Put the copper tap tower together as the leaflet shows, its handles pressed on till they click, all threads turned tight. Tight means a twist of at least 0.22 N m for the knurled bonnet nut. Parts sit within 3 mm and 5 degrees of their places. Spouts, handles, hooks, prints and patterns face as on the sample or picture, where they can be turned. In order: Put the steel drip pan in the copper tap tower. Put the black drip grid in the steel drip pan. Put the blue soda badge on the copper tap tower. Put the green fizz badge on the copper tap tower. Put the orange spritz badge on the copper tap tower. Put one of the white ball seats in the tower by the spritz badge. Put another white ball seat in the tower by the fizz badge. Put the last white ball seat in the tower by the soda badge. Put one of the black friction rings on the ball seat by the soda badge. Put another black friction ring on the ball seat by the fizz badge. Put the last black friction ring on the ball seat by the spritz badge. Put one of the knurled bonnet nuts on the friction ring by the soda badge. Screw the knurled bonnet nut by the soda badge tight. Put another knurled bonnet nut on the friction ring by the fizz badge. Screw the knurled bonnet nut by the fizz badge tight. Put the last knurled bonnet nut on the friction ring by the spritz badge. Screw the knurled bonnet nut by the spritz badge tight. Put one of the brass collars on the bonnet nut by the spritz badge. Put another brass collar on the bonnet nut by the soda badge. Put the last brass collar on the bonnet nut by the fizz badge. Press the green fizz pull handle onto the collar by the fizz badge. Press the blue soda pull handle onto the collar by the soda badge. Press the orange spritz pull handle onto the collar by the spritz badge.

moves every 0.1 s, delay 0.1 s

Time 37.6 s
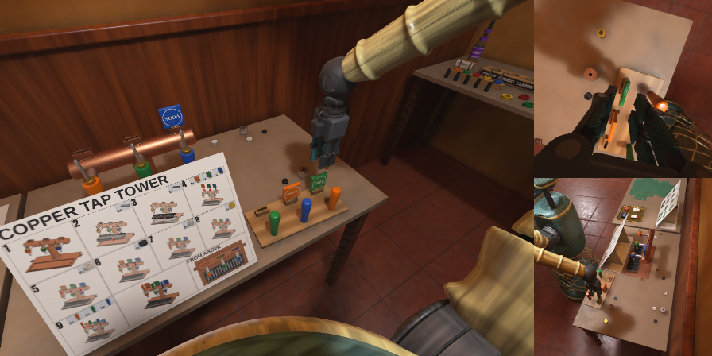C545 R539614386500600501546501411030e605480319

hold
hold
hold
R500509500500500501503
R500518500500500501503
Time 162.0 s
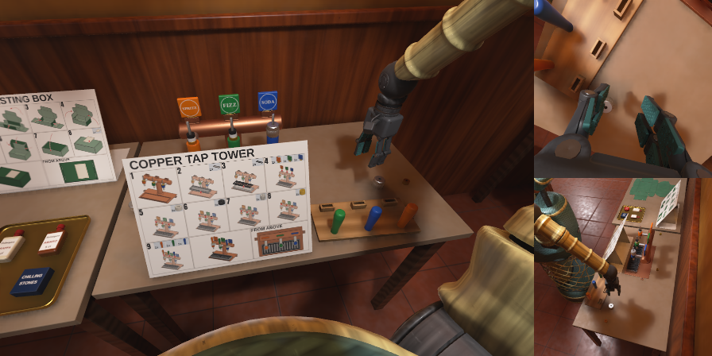C545 R582621396499600500455500589053e600476316

R527528499500496499500
R518525499500497499500
R509518500
R503512499
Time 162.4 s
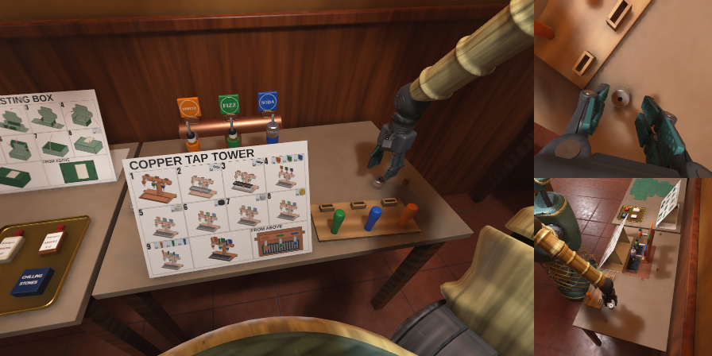C545 R593633396500600500449500586053e605482321

R500505500
R499501500
hold
hold
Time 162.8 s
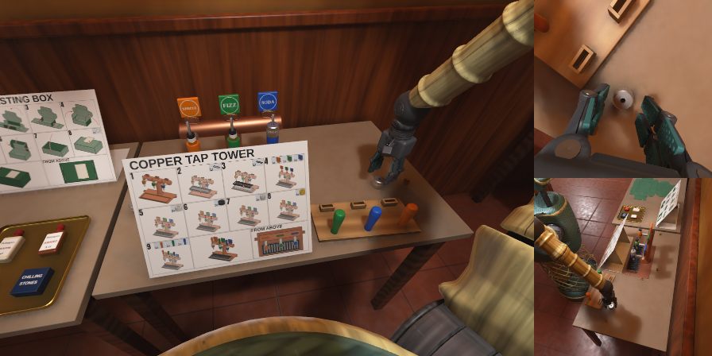C545 R593636396500600500449500586053e604483323

hold
hold
R499499500
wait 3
R500506499
R500513499e503508508
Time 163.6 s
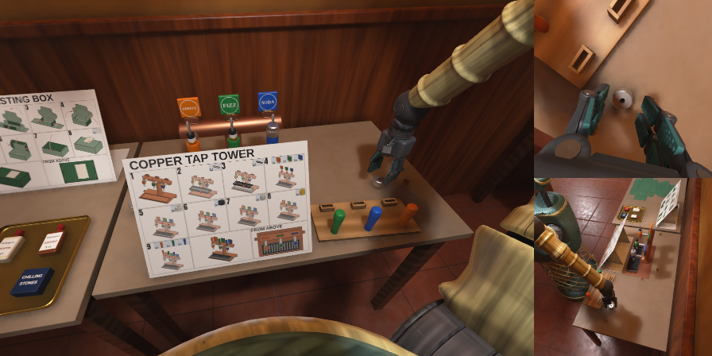C545 R593637396500600500449500586053e604483323

R499519500
R500520500
R500517500
R500512500
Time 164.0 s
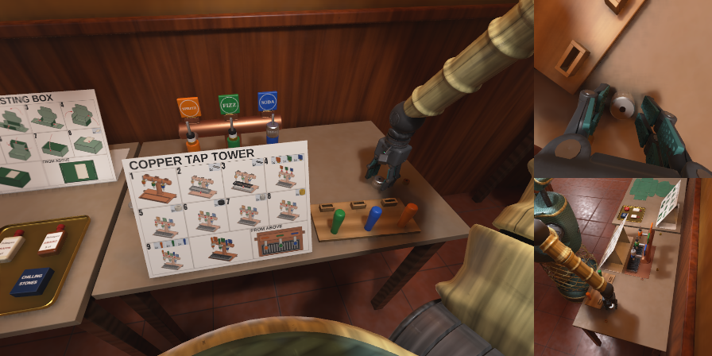C545 R593645396500600500449500586053e604487329

R500507499
hold
hold
R499499500500500500460
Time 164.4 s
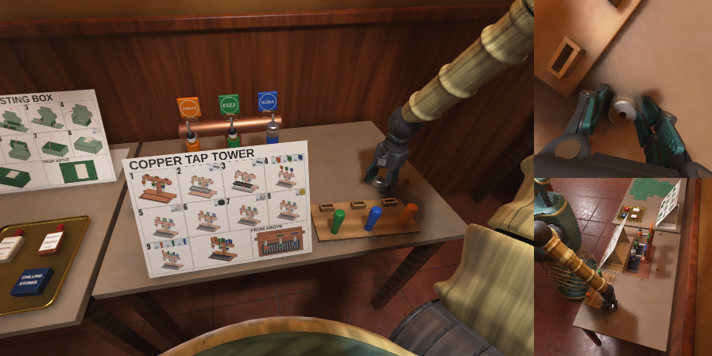C545 R593647396500600500449500586053e604488330

R499499500500500500460
R500500500500500500460
R500499499500500500465
hold
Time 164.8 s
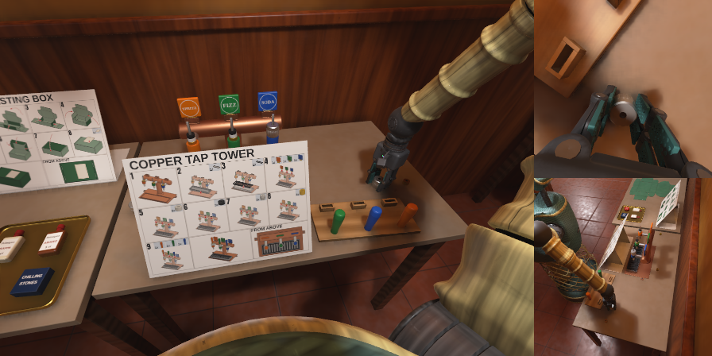C545 R593647396500600500449500586033e604488330

hold
hold
R499491500
R498481500500499500500
R493469499500497500500e502486480
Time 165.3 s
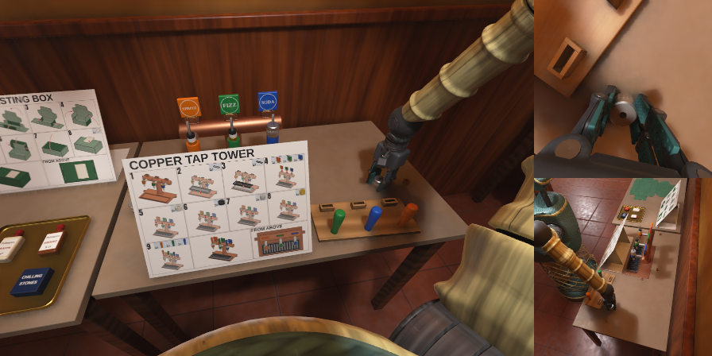C545 R593644396500600500449500586033e604486327

R486462498500494500500e501482476
R475459497500489500500e496481476
R464461496500485500500e494482478
R458464495500482500500e493485481
